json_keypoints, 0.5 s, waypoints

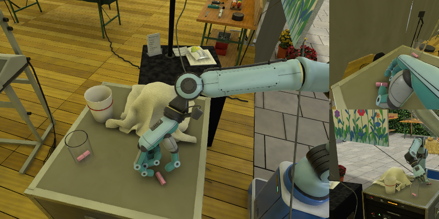R 869 384 21, -31 44 -84, 82 57 0, 19, tips 20 30 127, 20 81 129, 7 52 87, -12 48 78, -25 47 70. Camera 777 675 571, 20 -69 -69, -95 -31 3
{"arm": {"points": [906.3, 330.9, 122.3, 853.2, 373.1, 21.5, 884.9, 395.0, 21.4], "thumb": [19.7, 30.0, 127.4], "index": [20.2, 80.9, 129.2], "middle": [7.3, 51.7, 87.4], "ring": [-11.8, 47.6, 77.6], "little": [-25.2, 46.6, 70.4]}}

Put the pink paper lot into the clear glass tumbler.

{"arm": {"points": [902.2, 340.3, 96.3, 849.3, 382.3, -4.5, 878.9, 403.5, -4.6], "thumb": [20.9, 31.0, 127.7], "index": [20.1, 80.8, 129.6], "middle": [7.3, 51.7, 89.2], "ring": [-11.9, 47.7, 77.8], "little": [-25.4, 45.8, 71.3]}}
